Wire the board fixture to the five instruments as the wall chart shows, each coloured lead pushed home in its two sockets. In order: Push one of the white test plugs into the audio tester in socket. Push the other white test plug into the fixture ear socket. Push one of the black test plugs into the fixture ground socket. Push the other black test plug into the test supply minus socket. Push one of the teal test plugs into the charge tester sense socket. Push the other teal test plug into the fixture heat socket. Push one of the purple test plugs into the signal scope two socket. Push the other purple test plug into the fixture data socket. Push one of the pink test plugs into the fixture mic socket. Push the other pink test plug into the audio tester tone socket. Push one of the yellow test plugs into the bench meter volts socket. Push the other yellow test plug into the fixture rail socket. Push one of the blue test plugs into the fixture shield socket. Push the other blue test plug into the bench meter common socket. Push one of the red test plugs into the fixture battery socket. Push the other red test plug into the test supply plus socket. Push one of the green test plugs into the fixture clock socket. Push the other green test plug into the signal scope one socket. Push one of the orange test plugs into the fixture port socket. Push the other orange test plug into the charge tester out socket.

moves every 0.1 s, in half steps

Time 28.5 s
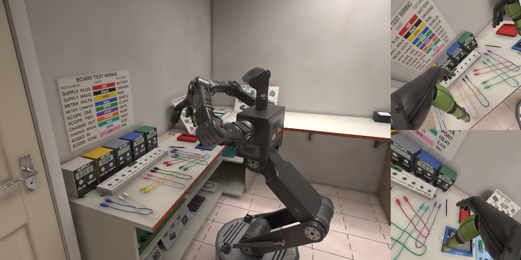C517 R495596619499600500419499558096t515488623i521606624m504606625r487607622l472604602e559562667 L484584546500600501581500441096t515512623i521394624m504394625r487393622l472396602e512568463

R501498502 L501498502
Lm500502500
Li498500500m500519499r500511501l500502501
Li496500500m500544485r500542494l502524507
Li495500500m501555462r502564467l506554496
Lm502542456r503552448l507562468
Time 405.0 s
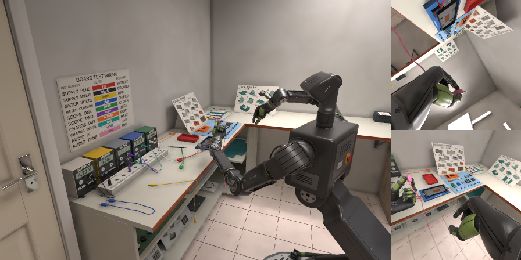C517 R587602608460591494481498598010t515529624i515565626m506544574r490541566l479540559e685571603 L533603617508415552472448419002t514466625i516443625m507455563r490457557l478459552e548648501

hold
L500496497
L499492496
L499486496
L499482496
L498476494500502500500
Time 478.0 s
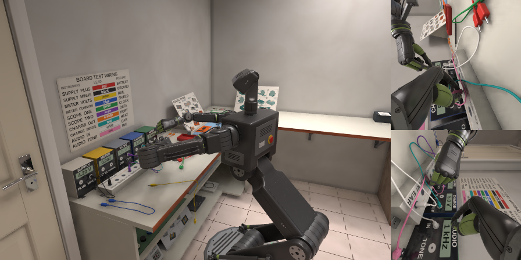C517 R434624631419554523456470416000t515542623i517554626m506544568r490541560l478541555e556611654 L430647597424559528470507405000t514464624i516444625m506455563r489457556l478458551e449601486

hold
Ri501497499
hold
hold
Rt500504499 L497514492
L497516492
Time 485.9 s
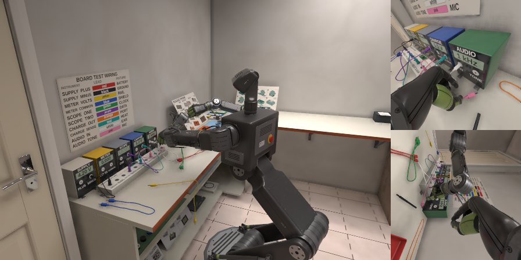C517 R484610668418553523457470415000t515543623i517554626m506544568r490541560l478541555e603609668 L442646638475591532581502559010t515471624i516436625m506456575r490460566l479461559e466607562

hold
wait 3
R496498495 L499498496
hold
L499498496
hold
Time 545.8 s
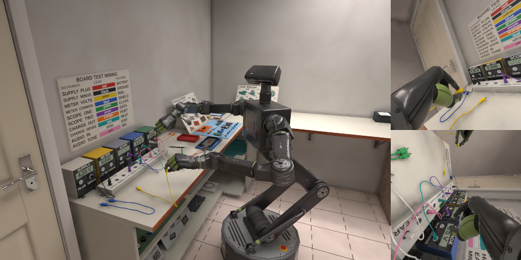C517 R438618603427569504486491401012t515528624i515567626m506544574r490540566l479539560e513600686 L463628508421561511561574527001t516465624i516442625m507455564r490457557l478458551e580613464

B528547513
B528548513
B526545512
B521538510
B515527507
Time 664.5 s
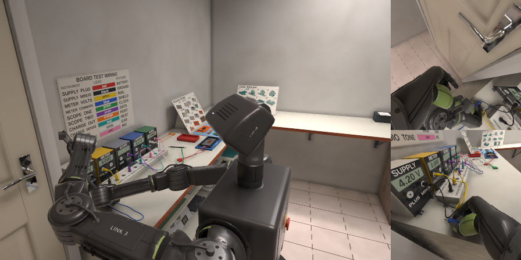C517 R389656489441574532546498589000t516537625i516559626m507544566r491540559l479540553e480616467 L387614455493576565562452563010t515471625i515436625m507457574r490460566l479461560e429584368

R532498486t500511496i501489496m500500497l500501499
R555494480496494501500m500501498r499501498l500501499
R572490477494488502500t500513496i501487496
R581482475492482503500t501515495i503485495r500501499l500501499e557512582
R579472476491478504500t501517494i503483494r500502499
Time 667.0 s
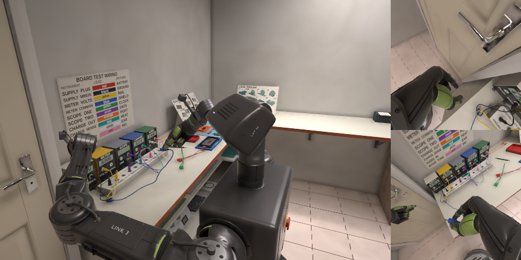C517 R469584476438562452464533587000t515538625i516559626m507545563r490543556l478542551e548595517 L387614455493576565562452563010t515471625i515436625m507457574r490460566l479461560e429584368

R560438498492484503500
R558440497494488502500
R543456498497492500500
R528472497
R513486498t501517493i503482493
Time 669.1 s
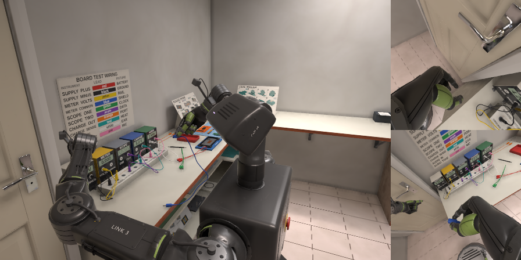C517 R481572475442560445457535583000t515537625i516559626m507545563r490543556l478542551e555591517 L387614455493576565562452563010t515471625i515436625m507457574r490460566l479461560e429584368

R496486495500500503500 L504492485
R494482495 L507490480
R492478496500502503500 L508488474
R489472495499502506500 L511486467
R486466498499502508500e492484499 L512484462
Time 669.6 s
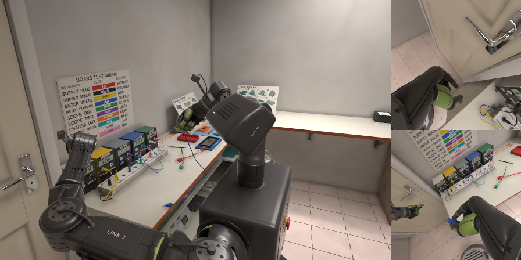C517 R478567475440557445457535583000t515537625i516559626m507545563r490543556l478542551e550589517 L389612449493576565562452563010t515471625i515436625m507457574r490460566l479461560e427584361

R483462497499502508500e495474496 L514482455
R485456496499502508500 L516482451
R482452496498502511500t502510497i501490497 L519482444
R479448498498502511500 L519482439
R479442498498502514500 L520482433
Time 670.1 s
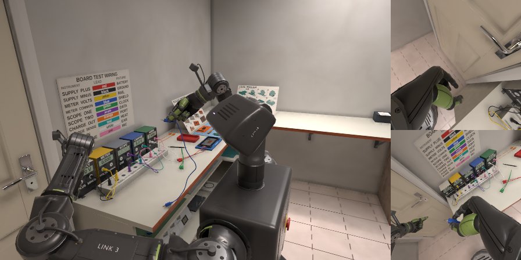C517 R473555475434551445455532583000t515537625i516559626m507545563r490543556l478542551e545583516 L393607435493576565561452563010t515471625i515436625m507457574r490460566l479461560e424584348

R482438499499504516500 L522482429e497494435
R483436500498504514500 L524482425
R483434500496504515500 L526484424
R484436502498502514500 L523488426
R487440502498502514500 L521490430
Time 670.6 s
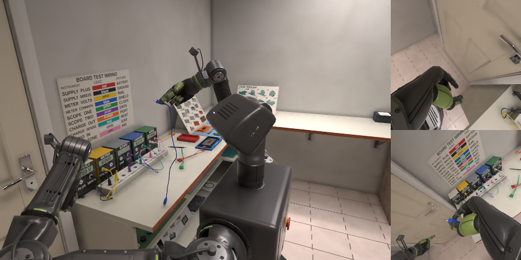C517 R468538476426540446453528584000t515537625i516559626m507545563r490543556l478542551e537576514 L399603415493575565561452562010t515471625i515436625m507457574r490460566l479461560e424583329

R490444503498504511500 L522492435
R492448503498504511500 L521496440498500501500
R494454502499502508500 L517496448
R495460504499502508500 L516496454
R498466504 L513498461
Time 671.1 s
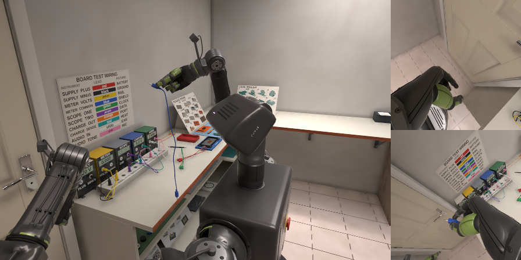C517 R465524477422533447453525585000t515537625i516559626m507545563r490543556l478542551e533570511 L403602400493576565561452563010t515471625i515436625m507457574r490460566l479461560e427585315

R500470503499500506500 L511498465
R501474502 L512498472
R501480502500502503500 L509498479
R501486502 L505498484
R502490499 L505498489
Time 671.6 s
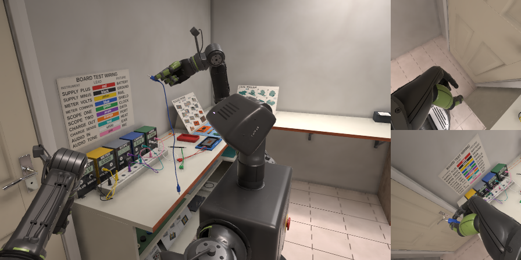C517 R464519478421530447453524585000t515537625i516559626m507545563r490543556l478542551e531567510 L405602393493576565561452563010t515471625i515436625m507457574r490460566l479461560e429586308

R502494499 L504498495
Le502496496
hold
hold
hold
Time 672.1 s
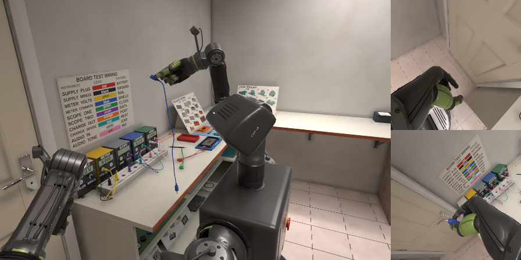C517 R464518478421530447453524585000t515537625i516559626m507545563r490543556l478542551e531567509 L405602392493576565561452563010t515471625i515436625m507457574r490460566l479461560e430585308

hold
hold
R504498499 L503498500
hold
hold
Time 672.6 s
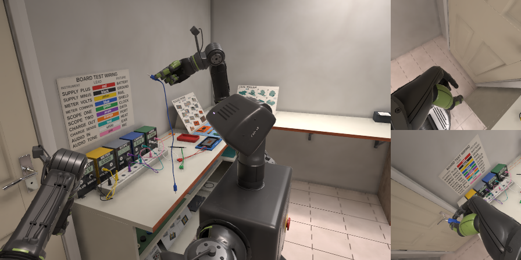C517 R464518478421530447453524585000t515537625i516559626m507545563r490543556l478542551e531567510 L405602392493576565561452563010t515471625i515436625m507457574r490460566l479461560e430585308

hold
hold
hold
hold
hold
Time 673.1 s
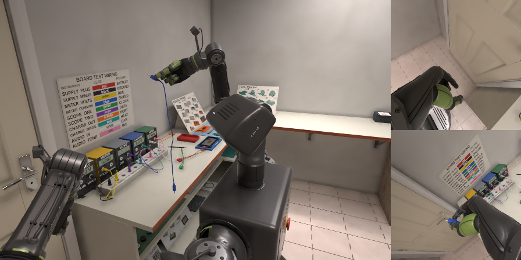C517 R464518478421530447453524585000t515537625i516559626m507545563r490543556l478542551e531567510 L406602392493576565561452563010t515471625i515436625m507457574r490460566l479461560e430585308

hold
hold
hold
hold
hold
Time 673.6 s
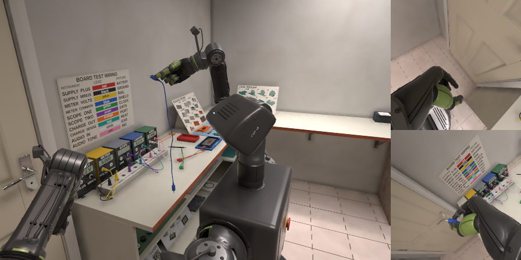C517 R464518478421530447453524585000t515537625i516559626m507545563r490543556l478542551e531567510 L406602392493576565561452563010t515471625i515436625m507457574r490460566l479461560e430585308

hold
hold
hold
hold
hold
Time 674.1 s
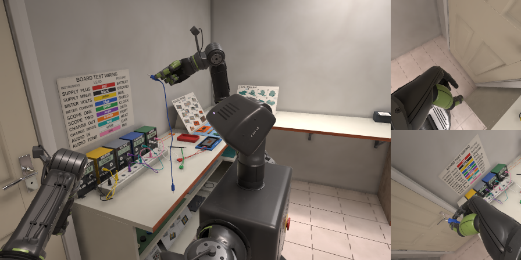C517 R464518478421530447453524585000t515537625i516559626m507545563r490543556l478542551e531567510 L406602392493576565561452563010t515471625i515436625m507457574r490460566l479461560e430585308

hold
B500498501
B500494503
B499487506
B498480508
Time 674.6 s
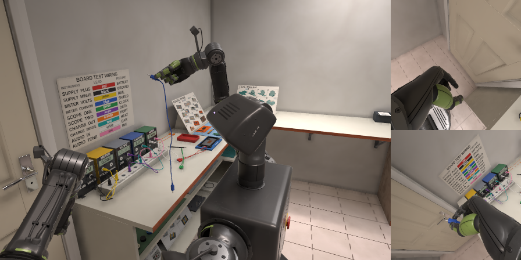C517 R464518479421531447452524584000t515537625i516559626m507545563r490543556l478542551e531567512 L406603393492576565561452563010t515471625i515436625m507457574r490460566l479461560e432585309

B498473511
B498466514
B498460517
B498456520
L501498502 B497451522
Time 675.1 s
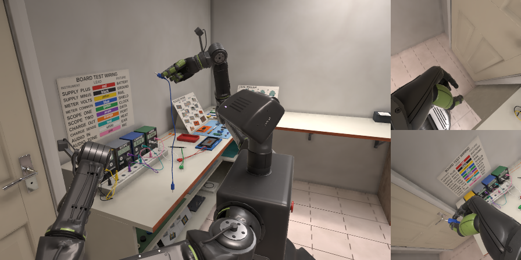C517 R469518493424530442447524582000t515537625i516559626m507545563r490543556l478542551e533567528 L416602403489576564557452567010t515471625i515436625m507457574r490460566l479461560e446585321

B497446524
B497442525
B497438526
B497436527
B497434528
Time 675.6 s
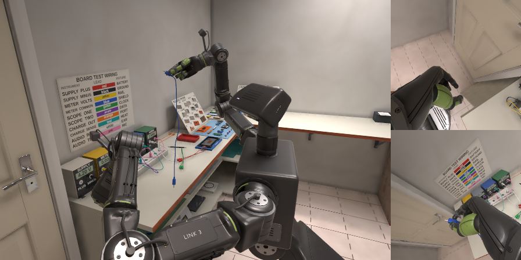C517 R474518515430530435440524576000t515537625i516559626m507545563r490543556l478542551e534567556 L430602420482576563550452572010t515471625i515436625m507457574r490460566l479461560e467585341

B497433529
B497433530
B497434529
R502498499 B497434528
B497436528
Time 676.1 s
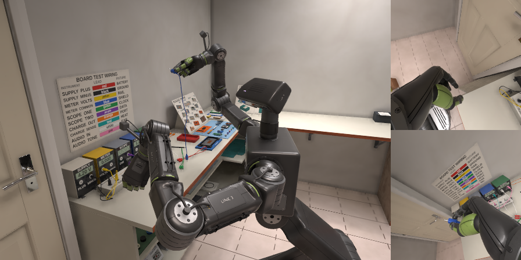C517 R477518540438530428431524569000t515537625i516559626m507545563r490543556l478542551e532567588 L443602441475576560542452577010t515471625i515436625m507457574r490460566l479461560e490585366

B497438527
B497442525
B497446523
B498451521
B498455520
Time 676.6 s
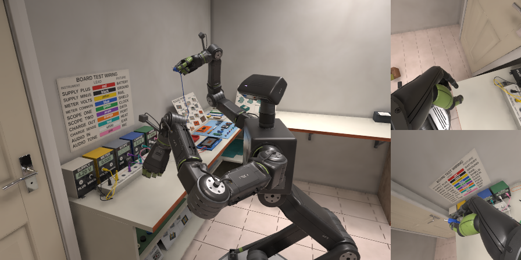C517 R477518562445530422425524562000t515537625i516559626m507545563r490543556l478542551e527567614 L453602460470576558535452581010t515471625i515436625m507457574r490460566l479461560e506585390

B498460518
B498466514
B498473511
B498480509
B499486507
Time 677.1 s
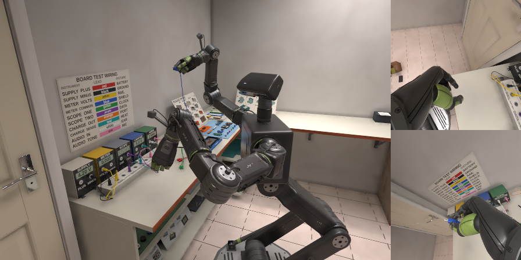C517 R476518574449530419422524558000t515537625i516559626m507545563r490543556l478542551e523567629 L457602471467576556530452583010t515471625i515436625m507457574r490460566l479461560e514585403

B500493503
hold
hold
hold
hold
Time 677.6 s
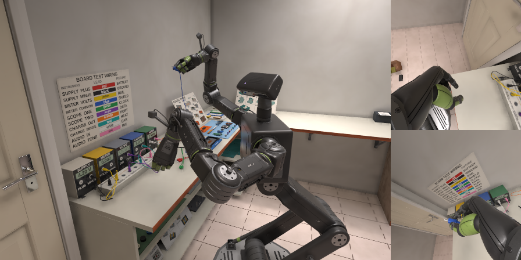C517 R475518574450530419422524558000t515537625i516559626m507545563r490543556l478542551e523567630 L457603471467576556530452583010t515471625i515436625m507457574r490460566l479461560e515585405

hold
hold
R500498497
R497498492
R492500486503500500500
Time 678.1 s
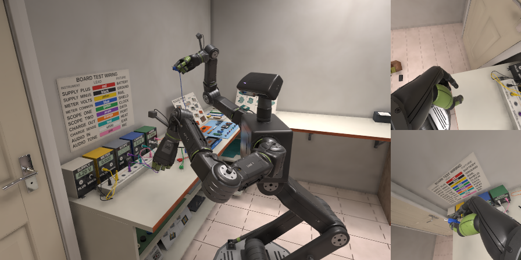C517 R475518574450530419422524557000t515537625i516559626m507545563r490543556l478542551e523567630 L458602472467576556530452583010t515471625i515436625m507457574r490460566l479461560e515585405

R487500482504498502500
R482500479504498502500
R478500474504498502500
R474500467504498502500
R468502464505500504500
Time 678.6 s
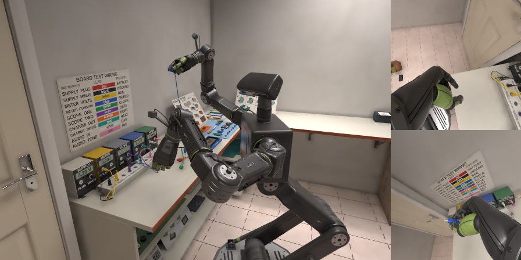C517 R469519567451533419421521557000t515537625i516559626m507545563r490543556l478542551e519566626 L457602472467576556530452583010t515471625i515436625m507457574r490460566l479461560e515585405

R464504457507498502500
R459504454507498502500
R452506448508498504500
R449506443509496506500
R445506439511496505500i502488496
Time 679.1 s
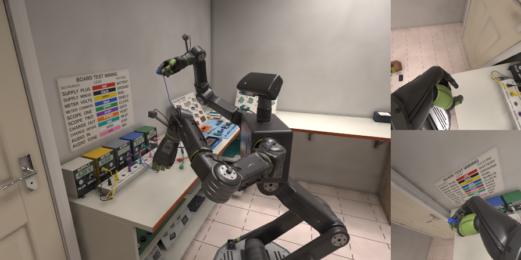C517 R456521554452538421419514556000t515537625i516559626m507545563r490543556l478542551e511564617 L458602472467576556530452583010t515471625i515436625m507457574r490460566l479461560e515585405

R442508438511498505500t501511497
R443508435509498506500
R443510435508496504500t502513495i502487495
R441510437511496505500t502515494i502485494e481488447
R442510438511496505500t502517494i503483494
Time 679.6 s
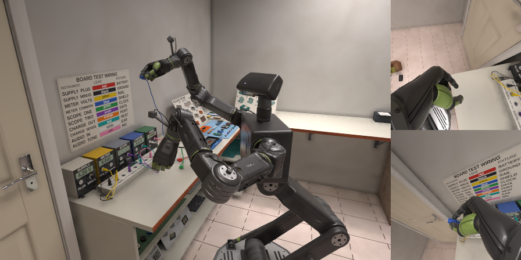C517 R438524536453544423416505554000t515537624i516559625m507545563r490543556l478542551e504561602 L457603472467576556530452583010t515471625i515436625m507457574r490460566l479461560e515585405

R449512441511498505500t502519493i503482493
R455518446508498504500t502521492i503480492
R463522450507496502500
R471526454507496502500t502517494i503482493
R484526457507498502500t502515495i503484494
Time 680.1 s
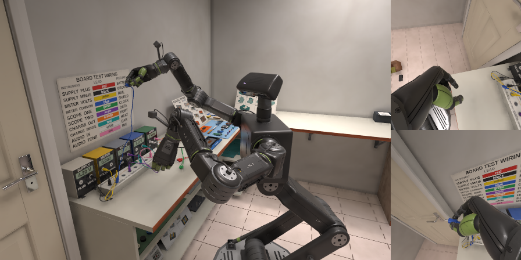C517 R426530521455550426414499551000t515538624i516559625m507545563r490543556l478542551e500561588 L457602471467576556530452583010t515471625i515436625m507457574r490460566l479461560e515585405

R494528462506498501500t502509498i502490497m500500499
R507528465504498499500t502509497
R518530470503498498500
R530530473503498498500t501510497e497506502
R541530478503498498500
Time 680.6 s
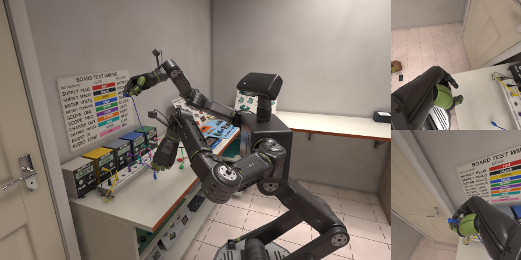C517 R428539511457554427413497549000t516537625i516559626m507545562r490543556l478542551e498564585 L457602471467576556530452583010t515471625i515436625m507457574r490460566l479461560e515585405

R554528483502498496500
R564530486501498494500t501511496i501489496m500500501
R572528487500498493500t501513495i502487495
R579526489500498493500t501515495i502485495
R583524489500498493500t502517494i503484494
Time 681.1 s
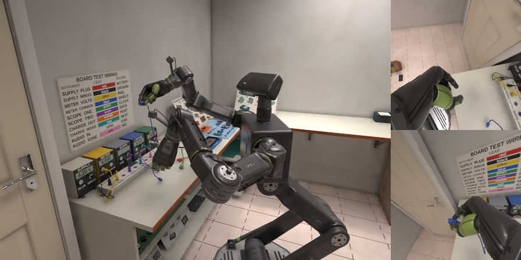C517 R445547506460556427413501548000t515537624i516559625m507545563r490543556l478542551e498567589 L458602471467576556530452583010t515471625i515436625m507457574r490460566l479461560e515585405

R585524490500498493500t502519493i503482493e503496508
R585524490500498493500t503521492i504480491e505492506
R583526491500498493500
R578530492500498493500
R574536493501498494500
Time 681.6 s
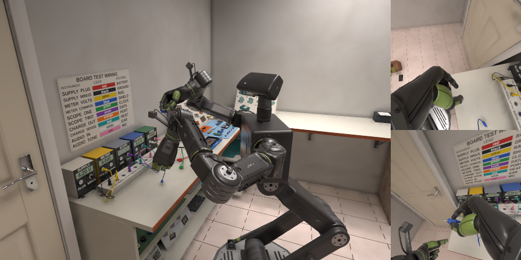C517 R468556503464557426412507548000t515537624i519558625m507545563r490543556l478542551e498567590 L458602471467576556530452583010t515471625i515436625m507457574r490460566l479461560e515585405

R565542494501498494500e500500500
R559546496500498493500e505492511
R552552499500498493500e503500510
R543558501500498493500e495516504
R531564502500498493500t505518494i499484494e490528503
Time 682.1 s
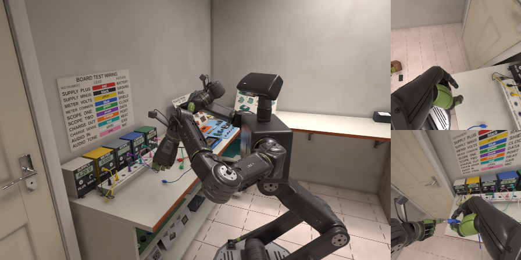C517 R483570501469559425412512546000t514537624i519558625m507545563r490543556l478542551e498568591 L458602471467576556530452583010t515471625i515436625m507457574r490460566l479461560e515585405

R522568503500498493500t505516495i499486495e489534505
R515568507t505510497i499491497m500500499
R509570508499500496500t503510497i501491497
R502564509499498496500t501510497
R499560508501498494500
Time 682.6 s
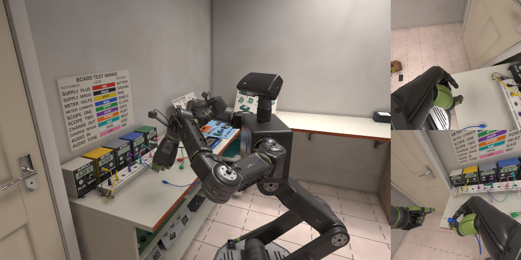C517 R486587502472560425412516545000t518537625i516559626m507545562r490543556l478542551e496579594 L458602471467576556530452583010t515471625i515436625m507457574r490460566l479461560e515585405

R494554509
R492548509500500497500
R490542507
R490534507499500498500
R492526506t499510497m500500501
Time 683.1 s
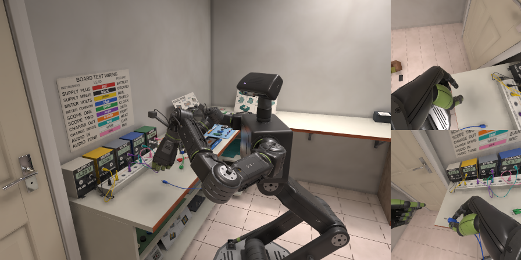C517 R483602504474560425413519545000t518537625i516559626m507545562r490543556l478542551e495589597 L458602471467576556530452583010t515471625i515436625m507457574r490460566l479461560e515585405

R495522506
R496514505
R498508504
R500502503
hold
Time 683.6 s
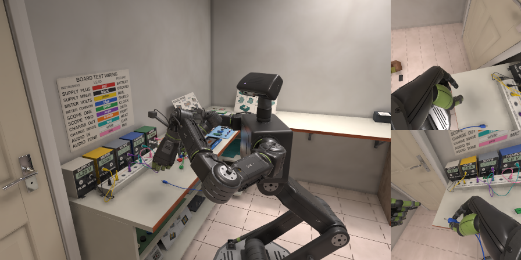C517 R481606504474560425413519545000t516537625i516559626m507545563r490543556l478542551e496592599 L458602471467576556530452583010t515471625i515436625m507457574r490460566l479461560e515585405

hold
R501498502
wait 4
R502498503
R501498504
hold
hold
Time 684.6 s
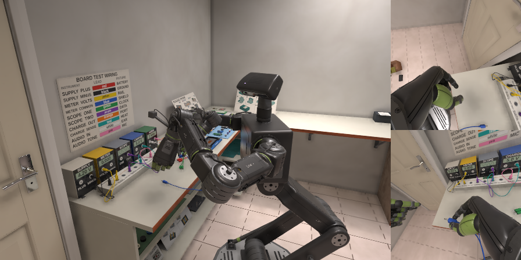C517 R481606505474560425413519545000t516537625i516559626m507545563r490543556l478542551e496592599 L458602471467576556530452583010t515471625i515436625m507457574r490460566l479461560e515585405

Rt499510497i502490497
hold
R500498503 L502500503496500501500
R495500506 L501506504488498501500
R477506517498502501500 L496524508480496503500e488482514
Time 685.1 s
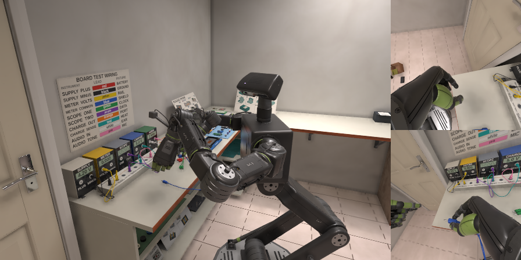C517 R480607505474560425413519545000t515537625i516559626m507545563r490543556l478542551e496592600 L457604472466579551529457586010t515471625i515436625m507457574r490460566l479461560e514585406

R454516531 L488550511472496503500e481484521
R435522540497502502500 L485568513471496504500
R428522543497502502500 L483578515472496503500
R428522543498502501500t501511496i501489496 L484580512477498502500
R428522543498504501500t502513495i502487495 L483580510480500503500
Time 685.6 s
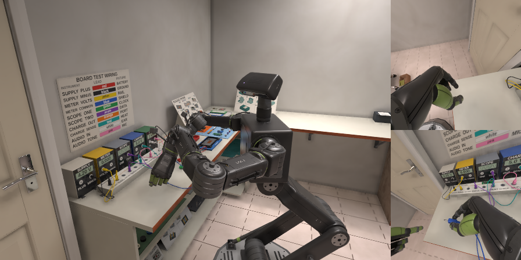C517 R461613516472559424413519546000t515537625i516559626m507545563r490543556l478542551e502600613 L452625474462588530528481594010t515471625i515436625m507457574r490460566l479461560e507587413

R440520537t501511496i501489496 L487566509481500501500
R459514525498502501500 L493546508487500502500
R478504514t501510497i501490497 L498524504491500502500
R494500505 Le496494505
L502500499500500500500
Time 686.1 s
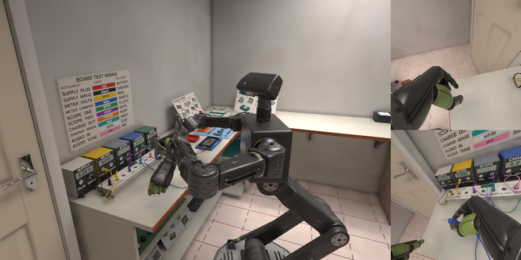C517 R452616521471558424414519547000t515537624i516559626m507545563r490543556l478542551e505603617 L451634475461590521529490595010t515471625i515436625m507457574r490460566l479461560e503591418

hold
R503498500
B499497500
B497489502
R502496503498500501500 B494478504
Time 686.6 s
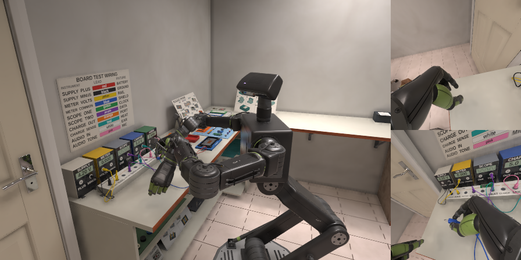C517 R453616523471559424414519547000t515537624i516559626m507545563r490543556l478542551e506603619 L451635476461590522528489595010t515471625i515436625m507457574r490460566l479461560e504590419

B491466506
B489456507
B487448509
B485442510
B484439510
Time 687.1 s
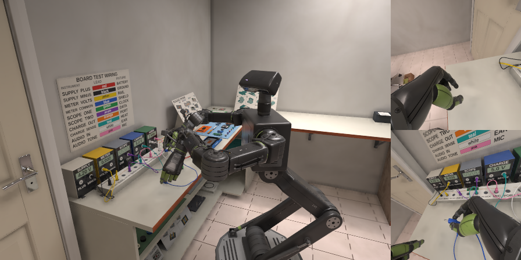C517 R461616547473558423412519544000t515537624i516559626m507545563r490543556l478542551e510604642 L460634500461590520525489596010t515471625i515436625m507457574r490460566l479461560e514590442

L502498499 B484438510
R503498500 B485440510
B485443510
B487449509
B489457508
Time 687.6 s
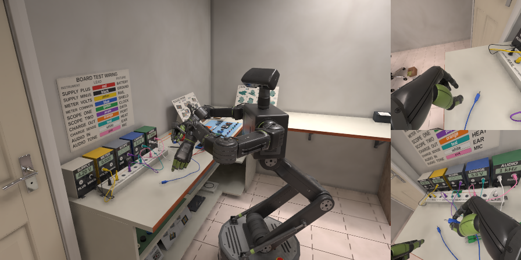C517 R469616574476557422411519541000t515537624i516559626m507545563r490543556l478542551e514604671 L470634527460590519522490597010t515471625i515436625m507457574r490460566l479461560e526590471

B491467506
B494478504
B497489502
hold
hold
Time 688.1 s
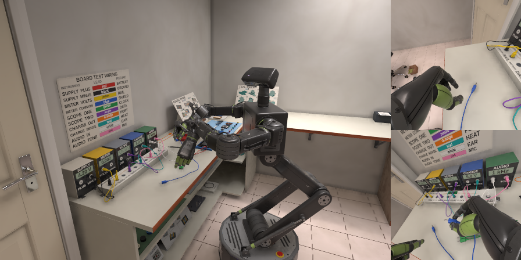C517 R470616580477558422410519540000t515537624i516559626m507545563r490543556l478542551e515604680 L472634534460590518520489597010t515471625i515436625m507457574r490460566l479461560e530590481

hold
hold
hold
hold
hold
hold
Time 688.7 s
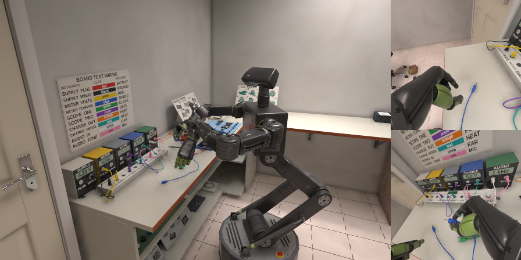C517 R471616580477558422410519540000t515537624i516559626m507545563r490543556l478542551e515604680 L472634534460590519521489597010t515471625i515436625m507457574r490460566l479461560e529590481

hold
hold
L506478498
R502502499 L506456495
R502518489 L489444488502494499500
R497536480501502502500 L465450483503488498500e495464511
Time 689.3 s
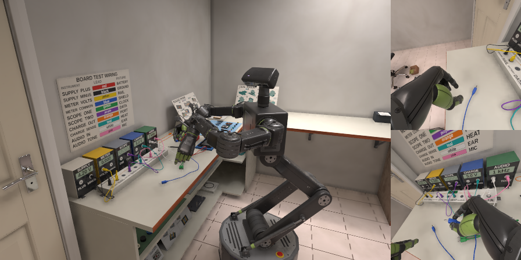C517 R471618579477558422410519540000t515537624i516559626m507545563r490543556l478542551e515605679 L472626532459590518519489598010t515471625i515436625m507457574r490460566l479461560e530587481

R495544476 L442490485502484496500e481470529
R497548475 L429532490499478496500e468500541
R497546475 L426556494492474496500e457520556
R498540477501500502500 L433562497489474498500e454526566
R499526486 L452548498490478500500
